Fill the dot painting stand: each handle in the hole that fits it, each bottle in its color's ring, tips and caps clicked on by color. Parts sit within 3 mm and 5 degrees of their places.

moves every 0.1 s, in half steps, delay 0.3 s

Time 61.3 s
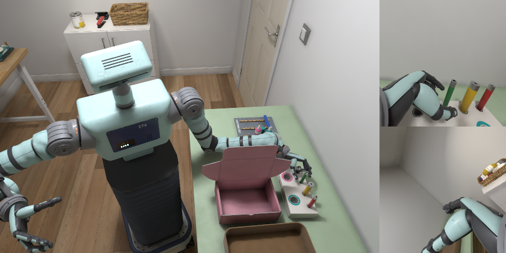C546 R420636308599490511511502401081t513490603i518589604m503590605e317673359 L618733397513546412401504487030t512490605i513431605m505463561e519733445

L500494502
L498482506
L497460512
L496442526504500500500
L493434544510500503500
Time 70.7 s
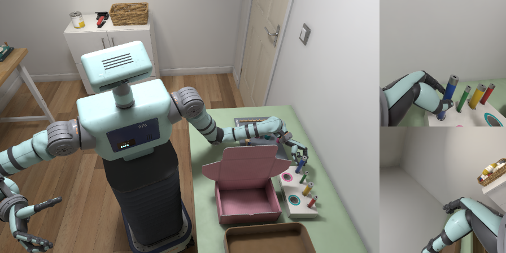C546 R420636308599490511511502401081t513490603i518589604m503590605e317673359 L618728411497549413400502505006t514474604i513448605m505462553e526729454

hold
L500506502
L500516502
L498520502
L498520502
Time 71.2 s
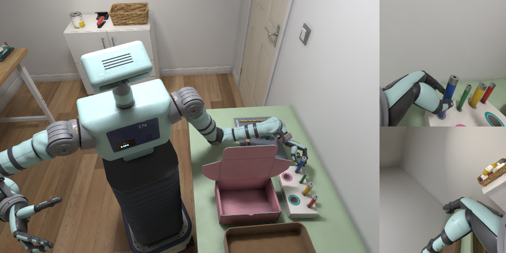C546 R420636308599490511511502401081t513490603i518589604m503590605e317673359 L618729411497549413400502505006t514474604i513448605m505462553e526729454

L500514502
L500508502
hold
hold
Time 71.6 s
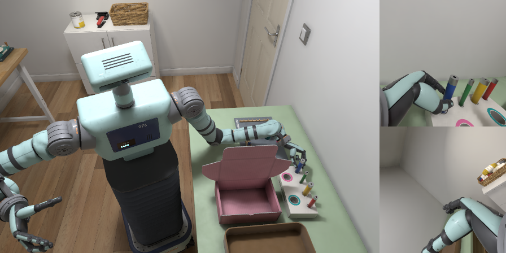C546 R420636308599490511511502401081t513490603i518589604m503590605e317673359 L618734411497549413400502505006t514474604i513448605m505462553e525730453

Lt501492498i501508497
L500498502t500497499i500503499
Lt500501500i500499500
L498498502t500501500i500499500
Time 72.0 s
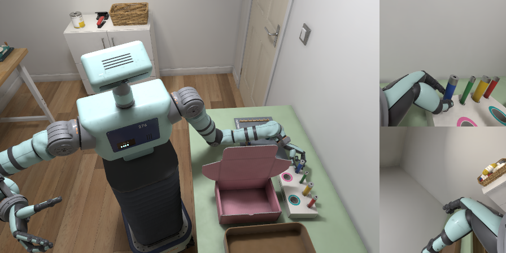C546 R420636308599490511511502401081t513490603i518589604m503590605e317673359 L618735411497549413400502505006t514474604i513448605m505462553e525730453

Lt500502500i500498500
Lt500502500i500498500
L500498502t500506500i500494500m500500501
Lt499511500i500489500m500501505
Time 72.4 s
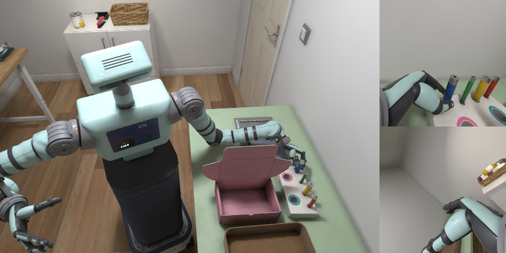C546 R420636308599490511511502401081t513490603i518589604m503590605e317673359 L618735411497549413400502505008t514475605i513446606m505462553e525730453

Lt499515500i500485500m500500505
Lt499518500i500483500m500500505
Lm500500505
hold
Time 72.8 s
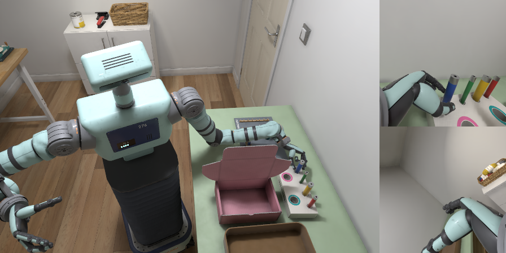C546 R420636308599490511511502401081t513490603i518589604m503590605e317673359 L618735411497549413400502505019t514482605i513438606m505463555e525730453

Lm500501503
Lm500500502
hold
hold
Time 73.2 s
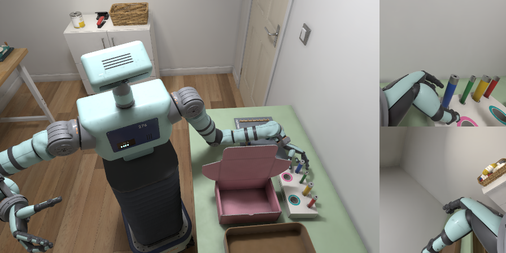C546 R420636308599490511511502401081t513490603i518589604m503590605e317673359 L618735411497549413400502505042t513498605i513424606m505463562e525730453

L500490502
L499470508
L499450516502500500500e509492515
L496440526506502496500
L491438535512506495500
L487456541521510491500
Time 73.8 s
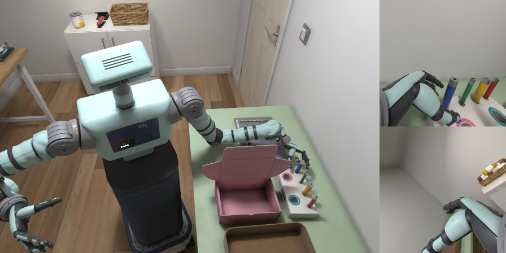C546 R420636308599490511511502401081t513490603i518589604m503590605e317673359 L618731412497549413400502504042t513498605i513424606m505463562e526729455

L485476545527514488500
L485486545529514488500
L483490543531514488500e501482538
L483490541531514488500
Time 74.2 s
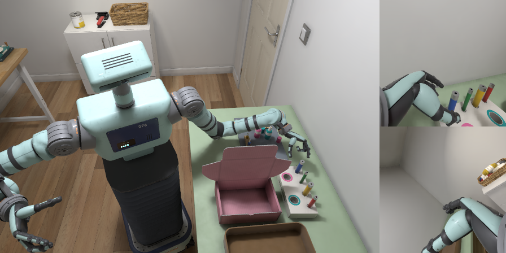C546 R420636308599490511511502401081t513490603i518589604m503590605e317673359 L616722418496558418401505509042t513498605i513424606m505463562e528726463

L483492541531514488500
L485492541529514488500
L485492541529514488500
L483492541531514488500
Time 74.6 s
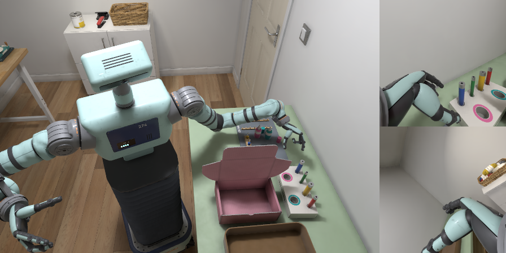C546 R420636308599490511511502401081t513490603i518589604m503590605e317673359 L613720428494575435403511521042t513498605i513424606m505463562e528722472

L483492541531514488500e494486528
L483494541529514488500
L483494539529514488500
L483494541531514488500
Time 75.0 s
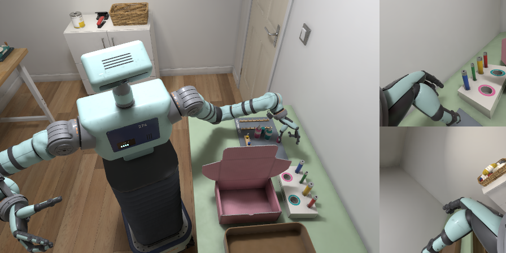C546 R420636308599490511511502401081t513490603i518589604m503590605e317673359 L609719439497590457407513536042t513498605i513424606m505463562e526717482

L483494541531512488500
L483496541531512488500
L481496541529514488500
L481498541529514488500e479496515
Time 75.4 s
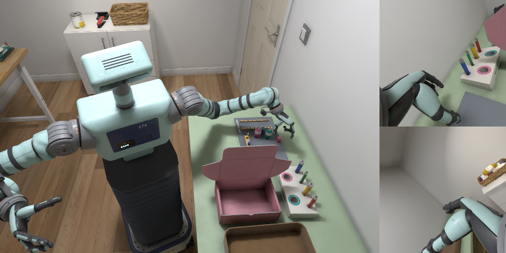C546 R420636308599490511511502401081t513490603i518589604m503590605e317673359 L606719447501597477412512547042t513498605i513424606m505463562e524714486

L483502543531514488500
L483506543531514488500
L481510543529512488500
L483512539525510490500
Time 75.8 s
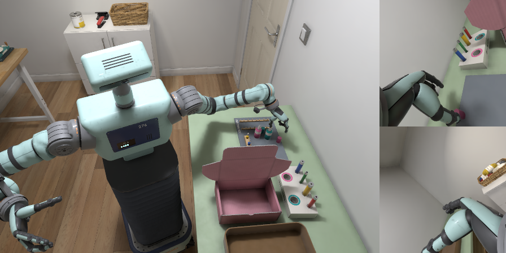C546 R420636308599490511511502401081t513490603i518589604m503590605e317673359 L602719458511599502420508559042t513498605i513424606m505463562e518712492

L486514531519508493500
L493508518
Le498506496
L500498500
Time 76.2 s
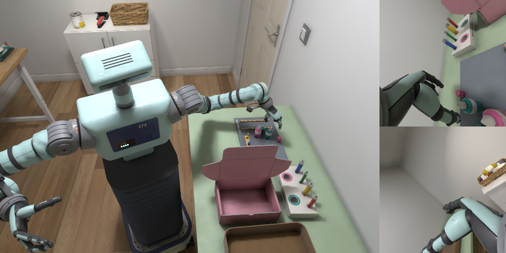C546 R420636308599490511511502401081t513490603i518589604m503590605e317673359 L598722468520596521426501567042t513498605i513424606m505463562e512713494

hold
L500498500502500500500
hold
Li500499500
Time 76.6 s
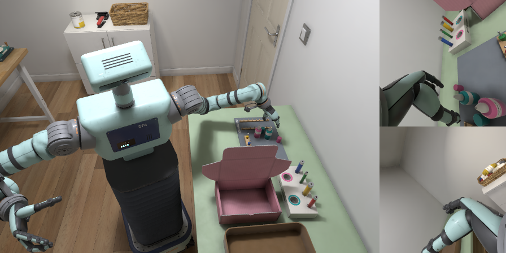C546 R420636308599490511511502401081t513490603i518589604m503590605e317673359 L598723469521595522426500567042t513498605i513424606m505463562e511714493

Lt500503500i501495500m499500509
Lt500507500i504491500m499489529
Lt500510499i505491499m499463540
Lt500509499i506492499m501451533
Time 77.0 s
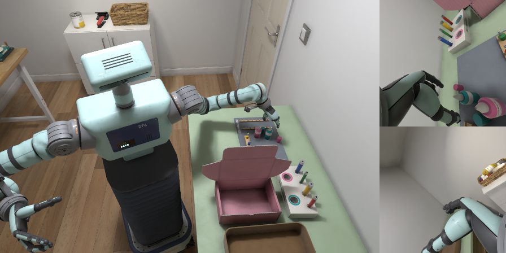C546 R420636308599490511511502401081t513490603i518589604m503590605e317673359 L598723469521595523426500567042t513498605i513424606m505463563e511714493

Lt500506499m501458516
Lm501476502
Lm500490499
hold
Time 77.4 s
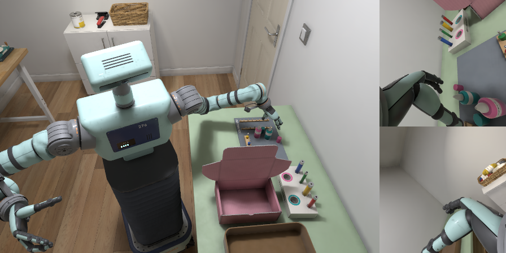C546 R420636308599490511511502401081t513490603i518589604m503590605e317673359 L598723469521595523426500567081t513510604i520412605m505420606e511714493

Lm500498500
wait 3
L500500500t500492501i500506501m500504500
L500502500t500487501i500512501m500510500
L500506500t500485501i500513501m500512500
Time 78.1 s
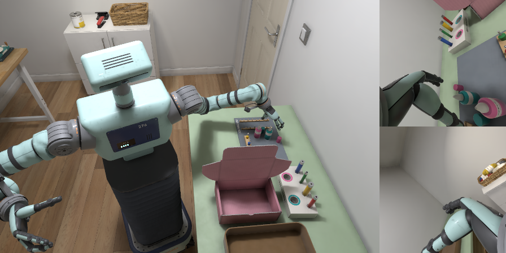C546 R420636308599490511511502401081t513490603i518589604m503590605e317673359 L598723469521595523426500567081t513510603i520411604m505410605e511714493

L498510500t500488500i500511500m500512500
L498512500t500488500i500511500m500512500
L500514500t500494500i500509500m500512500
L500516500t500495500i500504500m500505500
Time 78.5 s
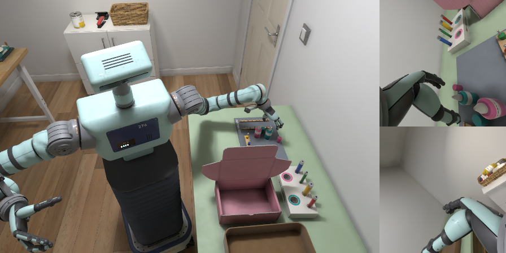C546 R420636308599490511511502401081t513490603i518589604m503590605e317673359 L598724469521595523426500568063t513497605i520423606m505420605e511714493

L500518500i500503500m500505500
L500518500t500495500m500501500
L500518500t500499500m500502500
L500520500t500498500i500502500m500502500
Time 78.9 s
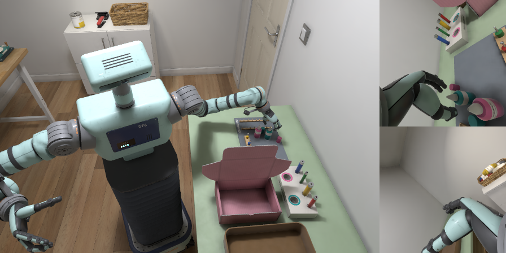C546 R420636308599490511511502401081t513490603i518589604m503590605e317673359 L598729469521595523426500567044t513489605i520433606m505431605e509717491

L500520500t500501500i500500499m500501500e493514483
L500518500
L500516500i500499500
L500516502
